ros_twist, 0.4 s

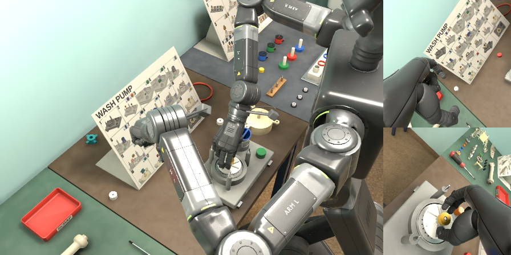R 269 46 923, 1 0 -100, 15 99 0, 35, tips 15 22 124, 24 72 125, 6 71 125, -10 40 65, -21 39 59. L 418 255 1142, 0 -1 -100, -77 64 0, 41, tips 15 -8 117, 15 -85 118, 6 -43 74, -10 -40 66, -21 -39 59. Base. Camera 100 855 1927, 24 -65 -72, -94 -35 1

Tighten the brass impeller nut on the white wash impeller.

right_twist: {linear: {x: 0.000, y: -0.002, z: 0.000}, angular: {x: 0.00, y: 0.00, z: 0.00}}
right_gripper: {position: 0.021}
right_thumb: {thumb_x: 0.000, thumb_y: 0.015, thumb_z: 0.000}
right_index: {index_x: 0.000, index_y: -0.015, index_z: 0.000}
right_middle: {middle_x: 0.000, middle_y: -0.018, middle_z: 0.000}
right_ring: {ring_x: 0.000, ring_y: 0.000, ring_z: 0.000}
right_little: {little_x: 0.000, little_y: 0.000, little_z: 0.000}
left_twist: {linear: {x: 0.000, y: -0.002, z: 0.000}, angular: {x: 0.00, y: 0.00, z: 0.00}}
left_gripper: {position: 0.041}
left_thumb: {thumb_x: 0.000, thumb_y: 0.000, thumb_z: 0.000}
left_index: {index_x: 0.000, index_y: 0.000, index_z: 0.000}
left_middle: {middle_x: 0.000, middle_y: 0.000, middle_z: 0.000}
left_ring: {ring_x: 0.000, ring_y: 0.000, ring_z: 0.000}
left_little: {little_x: 0.000, little_y: 0.000, little_z: 0.000}
cmd_vel: {linear: {x: 0.000, y: 0.000}, angular: {z: 0.000}}
